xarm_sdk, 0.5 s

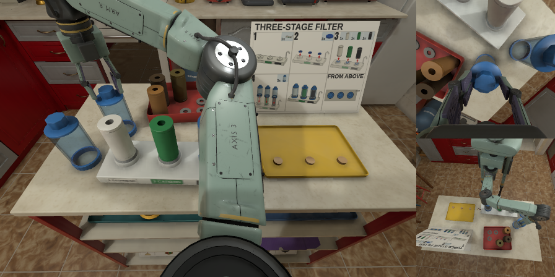R 617 396 170, 0 0 -100, -75 67 0, 56. Base. Head 13 48. Camera 233 17 473, 65 15 -74, 22 -98 0
arm.set_servo_cartesian([617.1, 396.0, 170.1, 180.0, 0.3, -131.7])
arm.set_gripper_position(394)
base.move(0.0, 0.0, 0.0)
head.move(12.7, 48.0)

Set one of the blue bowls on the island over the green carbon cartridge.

arm.set_servo_cartesian([617.7, 396.0, 168.8, 179.9, 0.3, -131.8])
arm.set_gripper_position(210)
head.move(12.5, 47.9)
